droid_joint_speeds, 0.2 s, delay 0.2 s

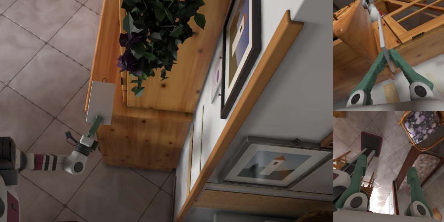R joints 14 135 117 -43 84 -157, 271 -286 424, 0 0 -100, 0 -100 0, 100. L joints -10 13 60 -108 -67 40, 344 474 57, 47 87 17, 5 -22 98, 6. Torso joints 849. Camera 449 -231 1704, 10 41 -91, 99 -6 8

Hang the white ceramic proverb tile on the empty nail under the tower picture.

[0.03, -0.03, 0.00, -0.02, 0.03, 0.02, 0.00, 0.16, -0.18, -0.22, -0.35, -0.85, -0.97, 1.00, 0.000]
